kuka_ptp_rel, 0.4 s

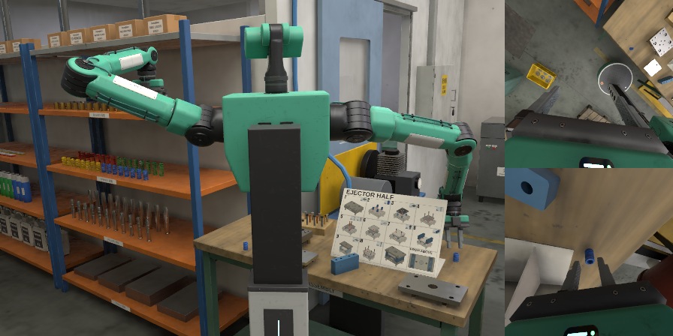R joints 59 70 -110 62 -79 65 -10, 368 -692 60, -39 1 -92, 0 -100 -1, 33. L joints 41 123 -18 120 125 -100 16, 301 503 643, 0 0 -100, 0 -100 0, 110. Torso joints 868. Base. Camera -1338 -62 773, 97 10 -22, 10 -99 -4

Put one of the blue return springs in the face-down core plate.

R: PTP_REL {A1 -0.45, A2 -0.11, A3 -3.01, A4 -0.17, A5 1.84, A6 -2.99, A7 -0.74}
L: PTP_REL {A1 -0.24, A2 -0.04, A3 0.26, A4 -0.13, A5 0.04, A6 -0.06, A7 0.03}
